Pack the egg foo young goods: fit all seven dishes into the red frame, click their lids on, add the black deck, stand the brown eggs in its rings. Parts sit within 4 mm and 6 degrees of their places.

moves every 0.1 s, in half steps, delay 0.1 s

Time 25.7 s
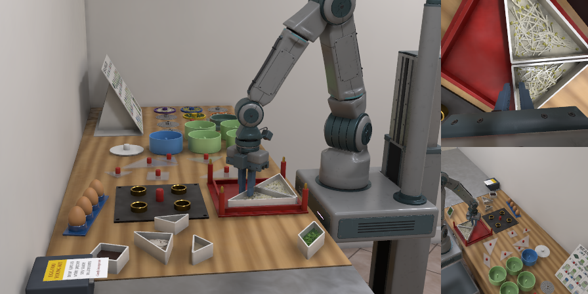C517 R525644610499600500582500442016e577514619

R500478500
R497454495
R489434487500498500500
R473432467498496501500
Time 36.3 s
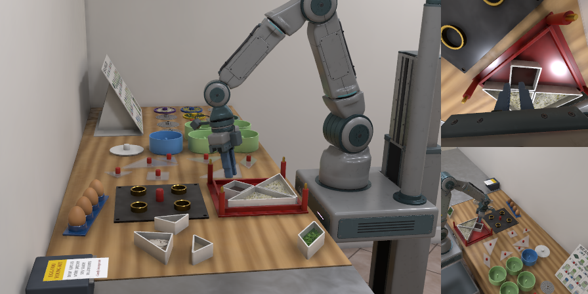C517 R511632609517598494534500594016e565516627

R423502408503456513500
R421502409501456513500
R421500409501456513500
R421500409499456514500
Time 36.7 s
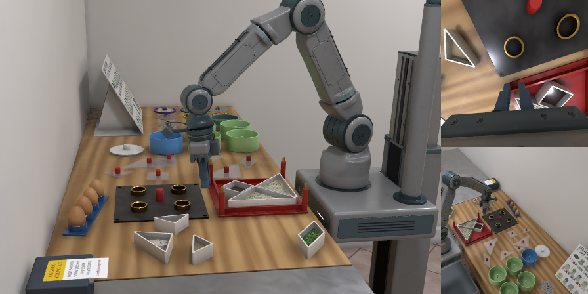C517 R494632589509600500501500600016e555523616

R425504410497458514500
R434516423497464512500
R447528438498470510500
R468532462499482506500
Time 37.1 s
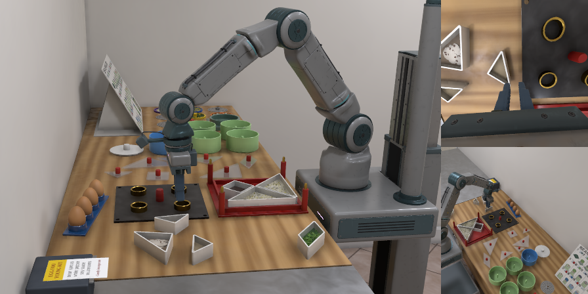C517 R479635572501600500473500596016e546532608

R485526484499492504500
R495514497
hold
R500500502498500500500
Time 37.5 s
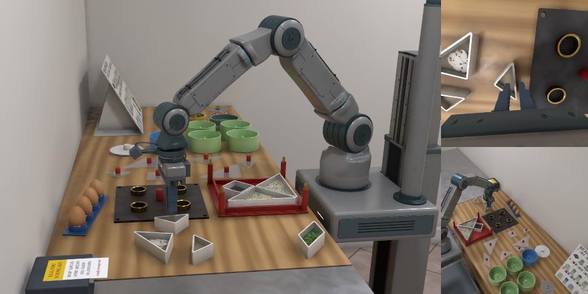C517 R477639569499600500470500595016e544534606

R500500502
hold
hold
R500508500
R500516500
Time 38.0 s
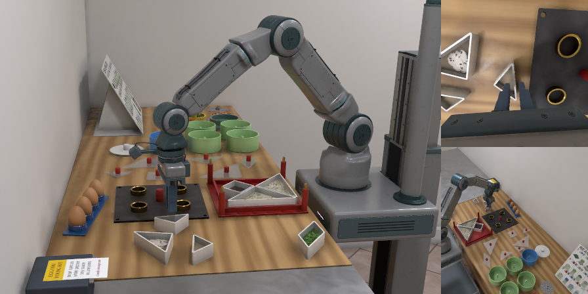C517 R477639569499600499470501595016e543535607

R500524500
R500528500
R500524500
R500516500
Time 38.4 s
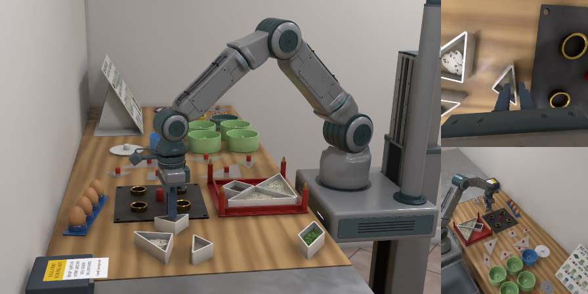C517 R477644569500600499470501595016e541537606

hold
R500502500500500502484
hold
hold
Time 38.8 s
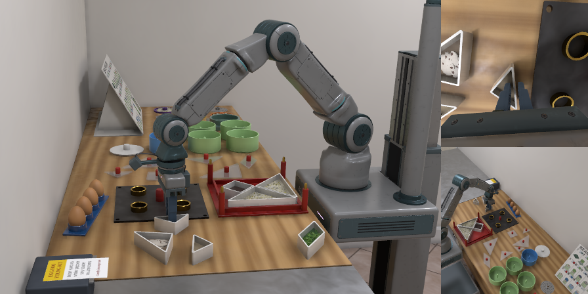C517 R477646569499600499470501595003e541537605

hold
R500498502
R500492502
R501482502
R506458508
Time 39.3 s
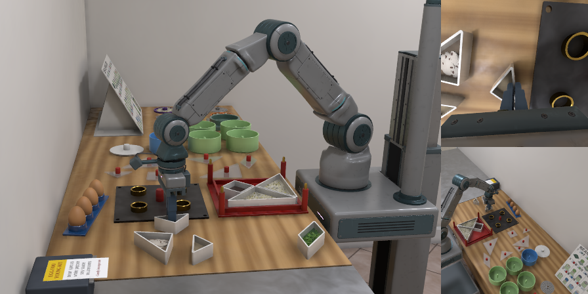C517 R477644570499600499470500595002e542536606

R516436520
R537422544500504498500
R554422566
R569430582500504498500
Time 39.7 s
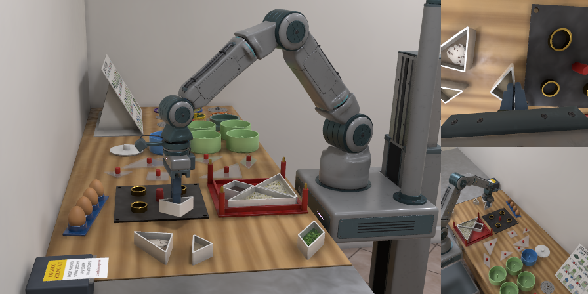C517 R483631576499600499471501596002e552525614

R575446592502506500500
R578468595502508500500
R580488595500506498500
R580498595500506498500
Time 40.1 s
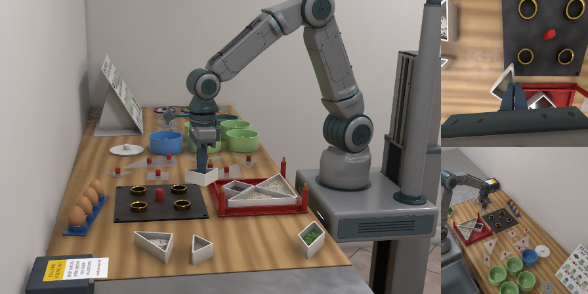C517 R499621596498600500475500597002e570514627

R578500595500506498500
R578500595500506498500
R579504593500506498500
R574516587
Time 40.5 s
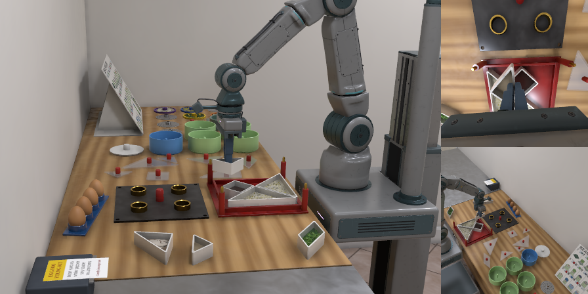C517 R516621616499600499480501598002e587509637

R566532577502504499500
R546548556
R529554534500504500500
R513542515500502500500
